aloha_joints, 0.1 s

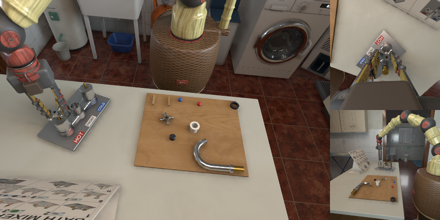R joints 38 32 22 66 0 61 -64, 584 -435 155, -1 1 -100, 44 -90 -2, 37. Torso joints 205. Camera 952 -96 686, -60 1 -80, -5 100 5
[0.669, 0.560, 0.376, 1.152, 0.006, 1.065, -1.124, 0.28, 0.205]

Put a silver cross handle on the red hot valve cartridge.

[0.670, 0.561, 0.381, 1.155, 0.006, 1.055, -1.126, 0.19, 0.205]
